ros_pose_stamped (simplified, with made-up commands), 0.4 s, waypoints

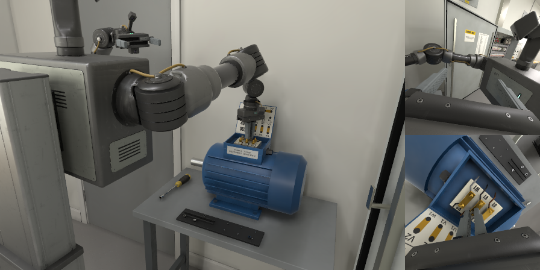R 678 -239 302, 0 0 -100, -86 51 0, 9. L 370 60 673, -46 -89 -7, -88 46 -6, 110. Base. Camera -394 -632 701, 81 47 -33, 51 -86 2
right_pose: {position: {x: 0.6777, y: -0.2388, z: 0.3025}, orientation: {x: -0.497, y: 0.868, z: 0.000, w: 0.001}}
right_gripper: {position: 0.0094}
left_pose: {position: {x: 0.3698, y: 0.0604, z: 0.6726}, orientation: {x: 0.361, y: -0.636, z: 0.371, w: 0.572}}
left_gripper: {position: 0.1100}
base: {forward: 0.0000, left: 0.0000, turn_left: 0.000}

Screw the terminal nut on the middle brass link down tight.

right_pose: {position: {x: 0.6773, y: -0.2381, z: 0.3023}, orientation: {x: -0.060, y: 0.998, z: 0.002, w: -0.002}}
right_gripper: {position: 0.0067}
left_pose: {position: {x: 0.3696, y: 0.0608, z: 0.6730}, orientation: {x: 0.360, y: -0.636, z: 0.372, w: 0.572}}
